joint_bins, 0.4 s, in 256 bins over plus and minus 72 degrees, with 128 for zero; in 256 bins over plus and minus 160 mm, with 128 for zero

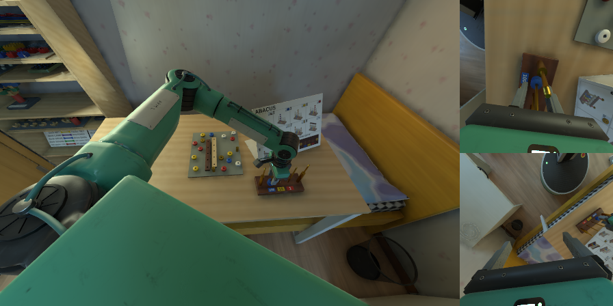R joints 7 113 20 120 -56 100 -144, 375 -419 463, 0 0 -100, 0 100 0, 110. L joints 88 20 -110 104 83 -71 28, 500 21 78, 0 1 -100, 84 54 0, 37. Torso joints 672. Base. Head 27 51. Camera 122 32 657, 56 29 -78, 45 -89 0

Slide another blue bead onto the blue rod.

128 128 128 128 128 128 128 255 138 131 135 133 139 120 127 86 129 128 128 128 128 128
